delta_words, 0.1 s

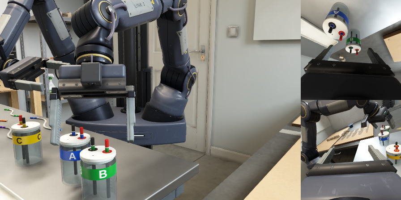R -254 75 706, 95 9 -30, -31 34 -89, 110. L -94 144 423, 5 87 -50, 100 0 9, 110. Camera 1067, 0 19 98, 100 0 0

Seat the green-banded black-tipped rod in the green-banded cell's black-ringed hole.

R tipaway 0 L up 22 away 1 tipaway 0
